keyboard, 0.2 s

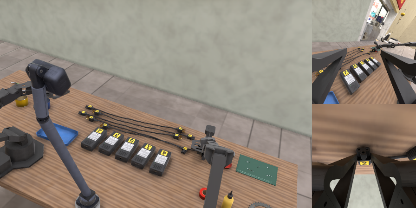R 366 1052 1135, 13 85 51, -97 0 24, 25. L -336 746 1152, 95 10 31, 32 -31 -89, 66. Camera 1072, 6 56 83, 99 -10 0

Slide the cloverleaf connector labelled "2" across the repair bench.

R> s29 e2 x10
